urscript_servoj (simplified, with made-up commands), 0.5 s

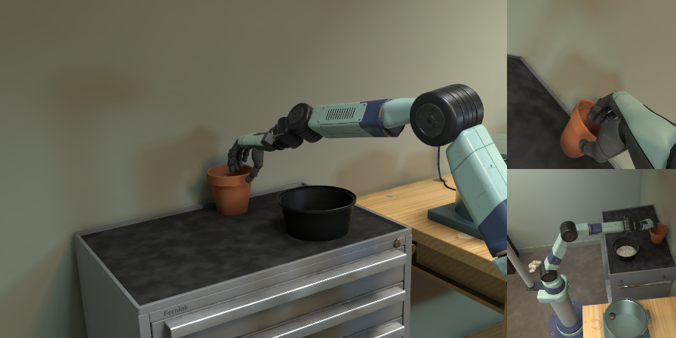R joints -19 35 -5 65 39 24 -40, 746 270 121, 35 21 -91, 80 44 41, 36, tips 15 22 125, 21 72 126, 4 72 125, -12 73 122, -27 75 109. Camera -664 844 571, 88 -38 -28, -41 -91 -4
servoj([-0.3353, 0.6156, -0.0958, 1.1365, 0.6798, 0.4103, -0.7057])
rq_move(160)
set_thumb([0.015, 0.022, 0.125])
set_index([0.021, 0.072, 0.126])
set_middle([0.004, 0.072, 0.125])
set_ring([-0.012, 0.073, 0.122])
set_little([-0.027, 0.075, 0.109])

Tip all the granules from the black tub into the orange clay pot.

servoj([-0.2827, 0.6793, -0.0115, 1.1521, 0.7188, 0.3305, -0.7933])
rq_move(194)
set_thumb([0.015, 0.030, 0.124])
set_index([0.021, 0.065, 0.125])
set_middle([0.004, 0.067, 0.125])
set_ring([-0.012, 0.068, 0.122])
set_little([-0.027, 0.070, 0.109])
